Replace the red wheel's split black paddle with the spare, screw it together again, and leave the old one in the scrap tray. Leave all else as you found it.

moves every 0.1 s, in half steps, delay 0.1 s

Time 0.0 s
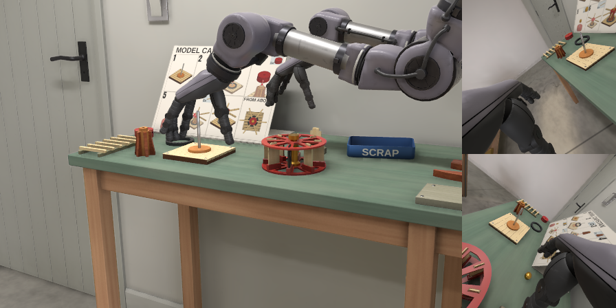C514 R537559610500600500415500553096t515488623i526605624m505606625r484606622l460602603e621521549 L485559521500600500585500447096t515512623i526395624m505394625r484394622l460398603e578524477

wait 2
Rr501490501l500498501
Rr504458494l505476507
Rr505437467l511447495
Rr504448447l512439467
Rr501476456l507460453
Rr500495478l502488465
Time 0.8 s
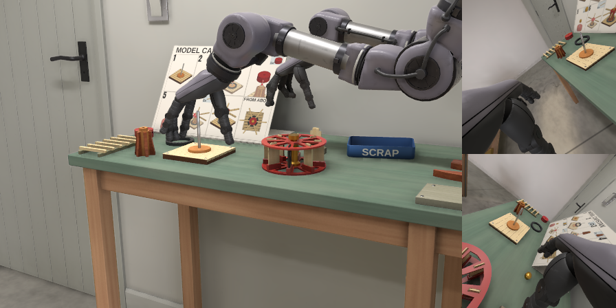C514 R537559610500600500415500553096t515488623i526605624m505606625r489540581l473540587e621521549 L485559521500600500585500447096t515512623i526395624m505394625r484394622l460398603e578524477

Rr500499493l499501484
Rr500500495l500501494
B499505505
Rl500500498 B495516519
B489531537
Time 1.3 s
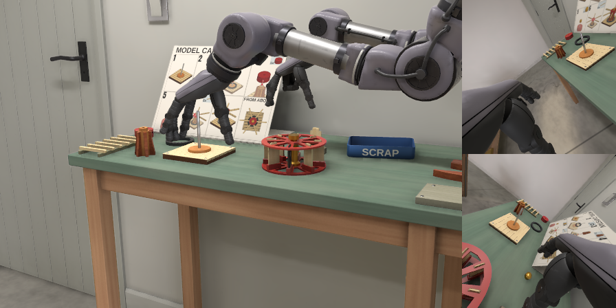C514 R536559608500600500414500552096t515488623i526605624m505606625r489540567l473537560e619521546 L485559519500600500586500448096t515512623i526395624m505394625r484394622l460398603e578524473

B484543552
B482549559
B483549559
B485544553
B489533540
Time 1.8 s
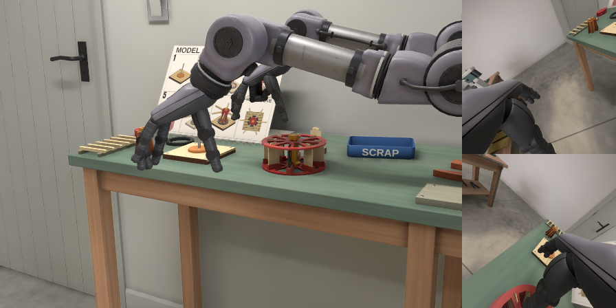C514 R511559558500600500406500533096t515488623i526605624m505606625r489540566l473538560e605521514 L479559461500600500594500466096t515512623i526395624m505394625r484394622l460398603e579524434

B494518522
hold
hold
hold
hold
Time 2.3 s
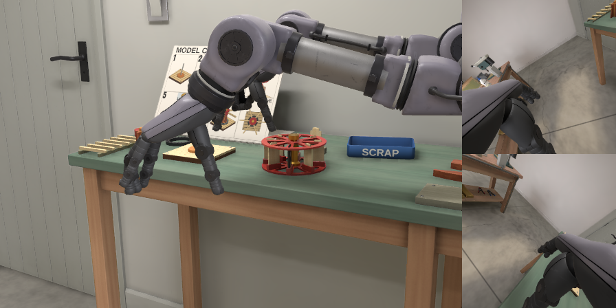C514 R506559545500600500404500528096t515488623i526605624m505606625r489540566l473538560e603521508 L479559446500600500596500472096t515512623i526395624m505394625r484394622l460398603e581524427

hold
hold
R511502513492520494500t500502501i500499501m500498500
R520502524485540487500t500505501i500495501m500495500
R525502530483552483500t500508501i499492501m500492500
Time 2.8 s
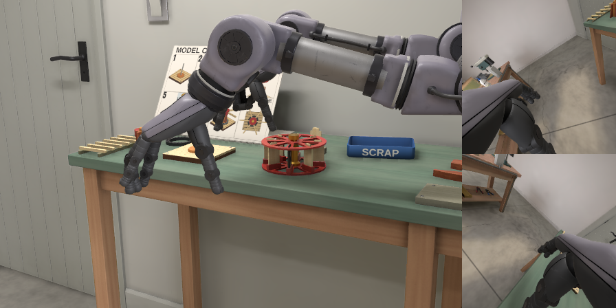C514 R507560546503600496407504537096t515489623i526604625m505605625r489540566l473538560e602521509 L479559445500600500596500472096t515512623i526395624m505394625r484394622l460398603e581524427

R527502531481556482500t500510501i499491500m500490500
R529504532480556483500t500510500i500494499m500489500
R527504531481556482500t500511500m500489500
R525504527486558482500t500511500i500496499m500489500
R524502525490558486500t500511500i499493499m500489500
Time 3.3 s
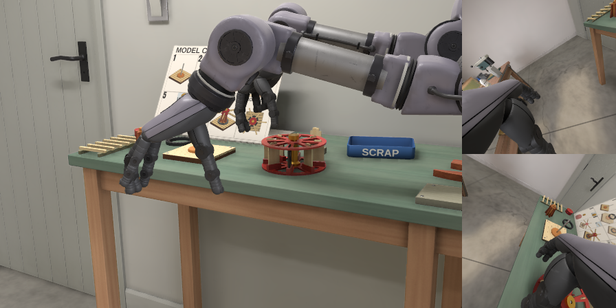C514 R515560553511596474441527576072t515504624i525592626m505590625r489540566l473538560e598519516 L479559445500600500596500472096t515512623i526395624m505394625r484394622l460398603e581524427

R524502522496558488500t500511500i499491500m500489500
R522502521502560487500t500511500i499490500m500489500
R522502521503562485500t500510500i499489500m500489500
R524502522502560487500t500508500i499489500m500495500
R527502524504560488500t500502500i500495500m500496500
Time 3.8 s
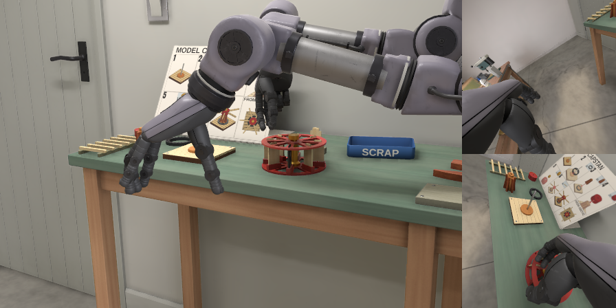C514 R521561559505594467495533594040t515520624i523577625m505573625r489540566l473538560e595517519 L479559445500600500596500472096t515512623i526395624m505394625r484394622l460398603e581524427

R525502523508558489500t500503500i500495500m500498500
R525502520514558490500t500503499m500497499r500500499
R525502520521558491500t501514497i499492499m500492498r500500497l500500498
R527504521524558490500t499500500i500499500m500499500r500501500l500500499
R527504521523556492500t499497501m500502501r500500501l500500501
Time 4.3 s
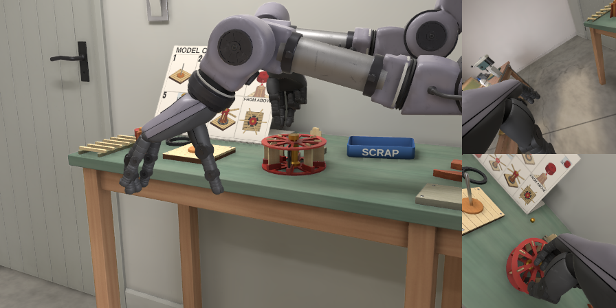C514 R528562566498598479550519585023t516529623i522568625m505566624r489540565l473538559e591514521 L479559445500600500596500472096t515512623i526395624m505394625r484394622l460398603e581524427

R525504520523556492500i500502500l500500501
R522506518523554492500
R514508512517540493500
R508508506511526495500
R503506502504512498500
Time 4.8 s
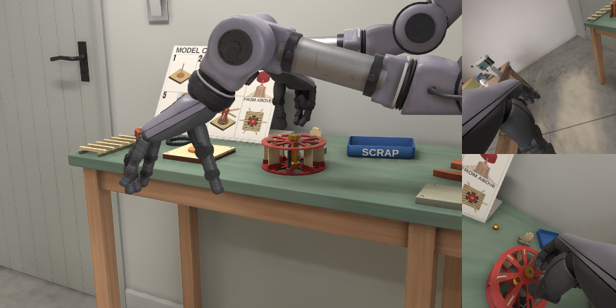C514 R534563571500600499583501556031t514524625i523570625m505570625r489540566l473538560e587510524 L479559445500600500596500472096t515512623i526395624m505394625r484394622l460398603e581524427

hold
hold
R500500500500500500500
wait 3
R499506504500524500500
R501510508500548500500
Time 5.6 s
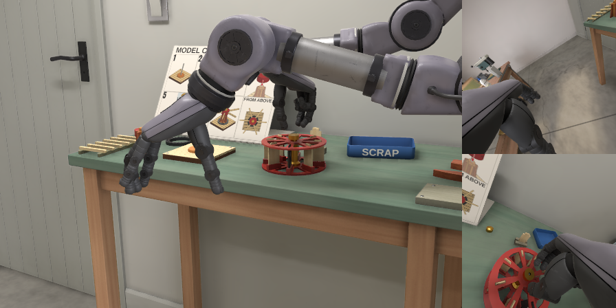C514 R534565571500600500588500547031t514524625i523570625m505570625r489540566l473538560e585508526 L479559445500600500596500472096t515512623i526395624m505394625r484394622l460398603e581524427

R499510512500554500500
R501516508500546500500t501504500i500499500m500498500
R501522506500526500500t501507500i500496500m500494500
R500522503500508500500i499492500m500491500
R500514500t500506500i499490500m500495500
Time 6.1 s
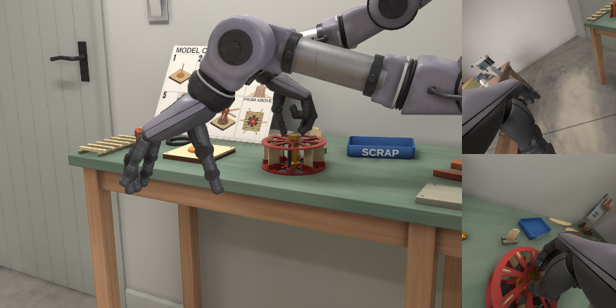C514 R535569573500600500599500516022t515529625i522566625m505565626r489540566l473538560e577499532 L479559445500600500596500472096t515512623i526395624m505394625r484394622l460398603e581524427

Rt500505500i500496500m500499500
R498502499t500505498i500500499m500497498
R498504499t501513496i500496498m500492497r500500497l500500498
R498508499500496500500t502520492i499491496m500488495
R497510498500488500500t502521492i499489496m500488495r500500497l500500497
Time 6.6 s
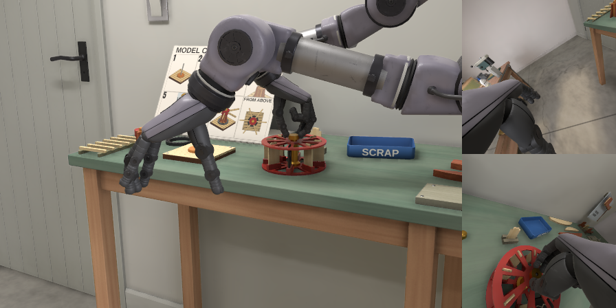C514 R534570573500600500599500517017t515532624i522564625m505564625r489540564l473538558e577499532 L479559445500600500596500472096t515512623i526395624m505394625r484394622l460398603e581524427

R497510498500476500500i499489497r500500497
R500510497500462500500t502518493m500487495r500500497l500500498
R500508497499448502500r500500497l500500498
R500508497499438502500r500500497l500500498
R501508496500426500500
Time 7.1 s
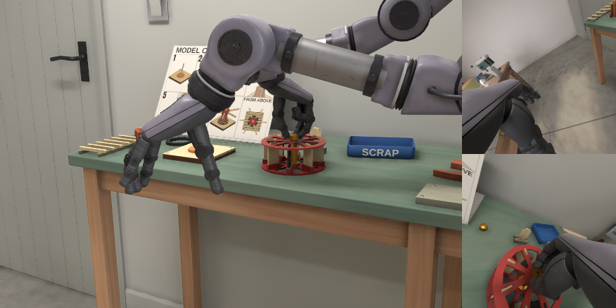C514 R534570573500600500585500553017t515533623i522564625m505564625r489540560l473538555e585508526 L479559446500600500596500472096t515512623i526395624m505394625r484394622l460398603e581524427

R501508496502416501500t503519494r500501497l500501498
R501506496499406502500
R501504498499396502500
R501504498502394501500i499490497r500501499l500501498
R501502498502392501500
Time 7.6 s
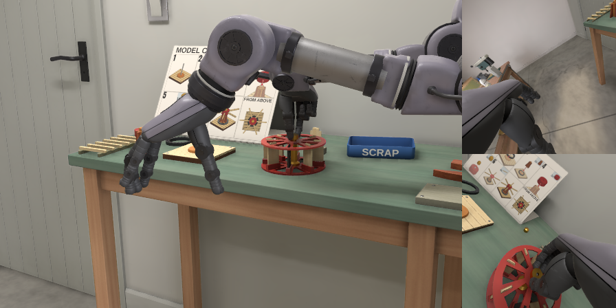C514 R534570573500600500514500599017t515531624i522563625m505563625r488541557l473539553e606523517 L479559445500600500596500472096t515512623i526395624m505394625r484394622l460398603e581524427

R501502498500392500500
R503502500500394500500t502521493i499491497m500490496r500502499l500501499
R503502500500392503500
R503502500500392503500
R503502500502390501500
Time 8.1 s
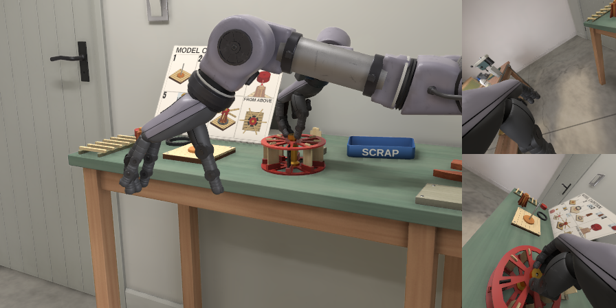C514 R535570573500600499424501565017t516531624i522562625m505562625r488543556l472540551e626530523 L479559445500600500596500472096t515512623i526395624m505394625r484394622l460398603e581524427

R503504500502394501500
R503502500499394502500
R502502501497392500500
R502502501499392502500
R500502500499392502500
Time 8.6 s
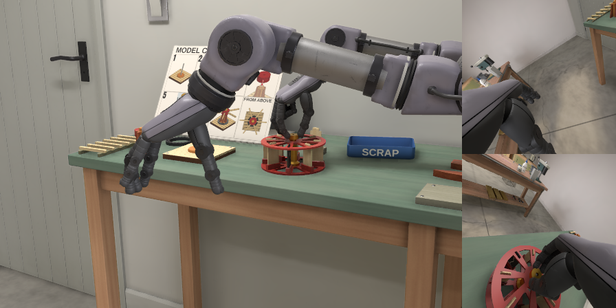C514 R535570573500600500404500472017t516531624i522563625m505562625r488543556l472540551e629525546 L479559446500600500596500472096t515512623i526395624m505394625r484394622l460398603e581524427

R500502500500392500500
R500502500499394502500
R500502500497392500500
R500502500498394499500
R500502500500394500500
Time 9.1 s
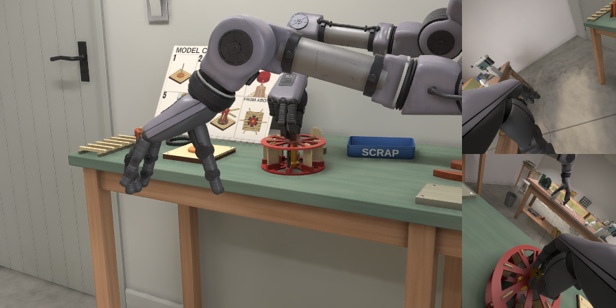C514 R535570573500600500470500405017t517531624i522563625m505562625r488543556l472540551e605513555 L479559446500600500596500472096t515512623i526395624m505394625r484394622l460398603e581524427

R500500500500394500500t500516495i499493498m500493498
R498498499500414500500t500505498i500497499m500497499
R500498497501436498500t500499500i500501500m500500499
R501498498501464498500m500500499
Rt500499500i500501500m500501500
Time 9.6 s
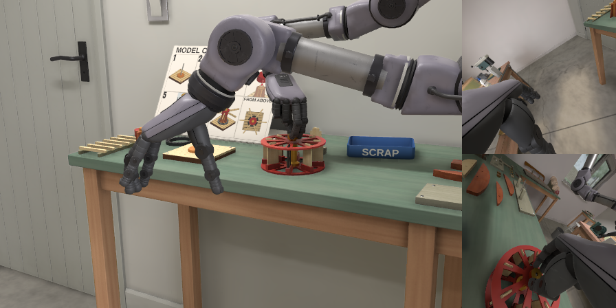C514 R535570573500600500536500407020t517529624i522565625m505564624r488543556l472540551e583497551 L479559445500600500596500472096t515512623i526395624m505394625r484394622l460398603e581524427

Ri500501500m500501500
Rt500498500i500503500m500503500
Rt500496500i500504500m500505500
Ri500502500
Rt499497500i500502500r500498504l500499503
R500500500500508500500r500499505l500499504
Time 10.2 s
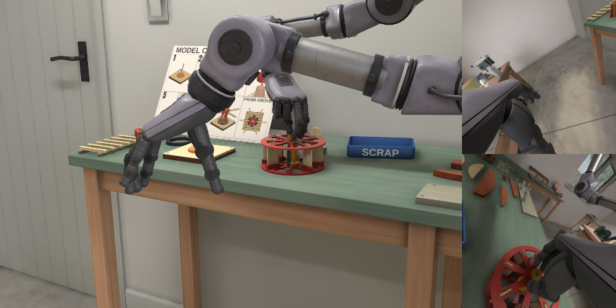C514 R535570573500600500537500407028t517525624i522568625m505569625r488543556l472540551e583497551 L479559445500600500596500472096t515512623i526395624m505394625r484394622l460398603e581524427

R500500500500530500500r500499505l500499504
R502500501500556500500t499499500i500501500r500499505l500499505
R502500501500584500500r500499505l500499504
R503500500499602502500r500499504l500499504
R501500498499608502500r500499503
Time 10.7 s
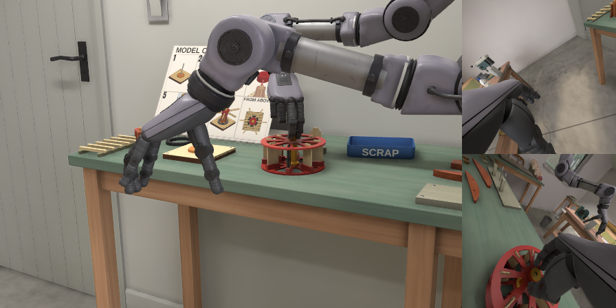C514 R535570574501600501488501401030t516524624i523570625m505569625r489541564l473538558e603512554 L479559445500600500596500472096t515512623i526395624m505394625r484394622l460398603e581524427

R501500498499608502500
R500498497499612502500
R501500498499610502500
R498500499500610503500
R498500499500610503500
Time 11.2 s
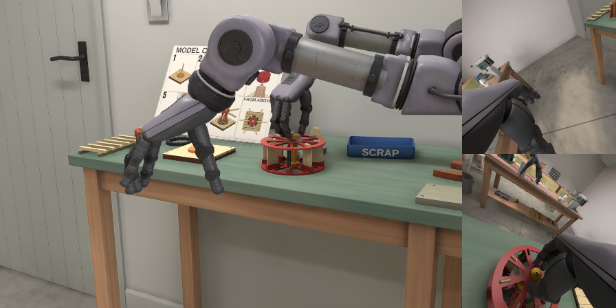C514 R535570573501600500409501458031t515524624i523570625m505569625r489540566l473538559e629525548 L479559445500600500596500472096t515512623i526395624m505394625r484394622l460398603e581524427

R497500498500608503500
R498500499502608501500
R498500499503610500500
R497500500503612500500
R496500499503610500500
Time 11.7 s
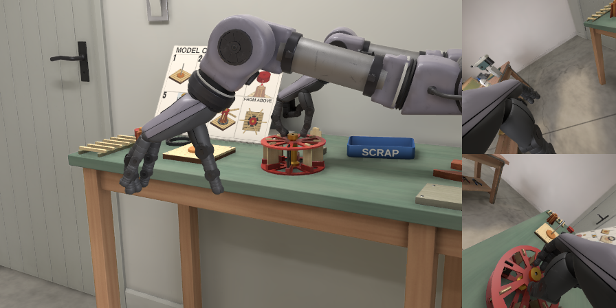C514 R535570573500600498417501555031t515524624i523570625m505569625r489540566l473538559e627530524 L479559445500600500596500472096t515512623i526395624m505394625r484394622l460398603e581524427

R497498500504612498500
R497500500504610498500
R496498502503612500500
R497498500501608498500
R499498502502608497500
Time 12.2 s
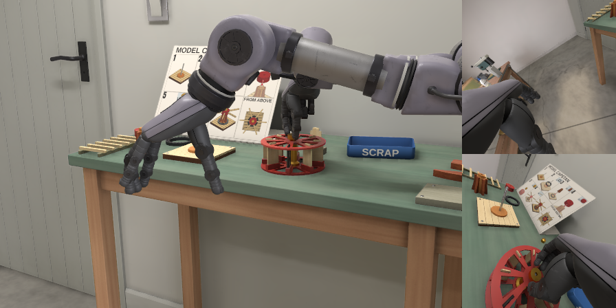C514 R534570573499600499506501600031t515524624i523570625m505569625r489540566l473538559e607524517 L479559445500600500596500472096t515512623i526395624m505394625r484394622l460398603e581524427

R499498502502610497500
R499498502501612498500t500502500i500498500m500498500
R500498503500608497500t500504500i500496500m500496500
R500498503500600497500
R500496503500580497500t500504500i500496500m500496500
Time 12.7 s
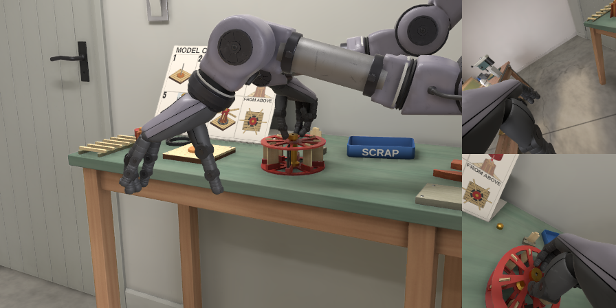C514 R534570573499600501588500548026t515526624i522567625m505567625r489540566l473538559e583506528 L479559445500600500596500472096t515512623i526395624m505394625r484394622l460398603e581524427

R502498501498552499500t500503500i500496500m500496500
R501500498498524499500t499503500i500496500
R500500500498498499500t500501500i500501500m500501500
R500502500500472500500t501506498i500499499m500499499r500500498l500500499
R500504500500444500500t501510497i500497499m500497498r500500497l500500497
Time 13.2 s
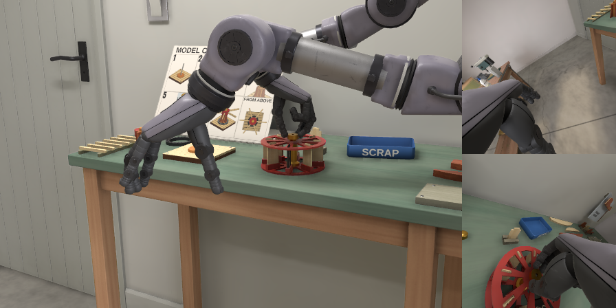C514 R534570574500600500598500521021t515528624i522564625m505564625r489540566l473538559e579501531 L479559445500600500596500472096t515512623i526395624m505394625r484394622l460398603e581524427

R501504498500416500500m500495498
R501504498500398500500t500509498i500496499r500500497
R501504498500390500500m500495499r500500497l500500498
R501502498500390500500l500500498
R504502498502390501500r500500497l500500498
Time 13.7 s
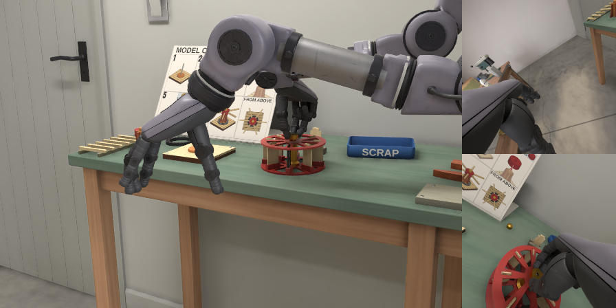C514 R534570573500600499549501587018t516530624i522563625m505563624r489540561l473538556e600520519 L479559445500600500596500472096t515512623i526395624m505394625r484394622l460398603e581524427

R504504498502388501500l500500498
R503504500502388501500
R503502500502388501500r500501498l500501498
R503502500502390501500
R504502501500390500500
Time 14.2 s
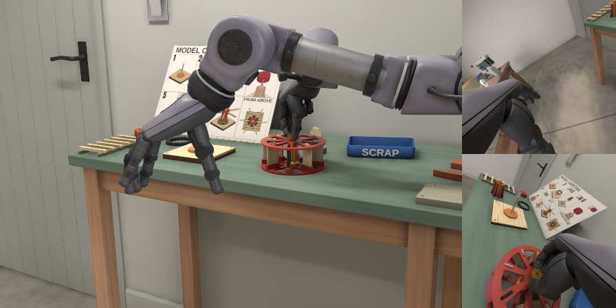C514 R534570573500600500450500586018t516530624i522563624m505563625r488541558l473538553e622529519 L479559445500600500596500472096t515512623i526395624m505394625r484394622l460398603e581524427

R504502501499390502500r500501498l500501499
R503502502499390502500
R503502502499390502500
R502502501500388500500
R502502501500390500500
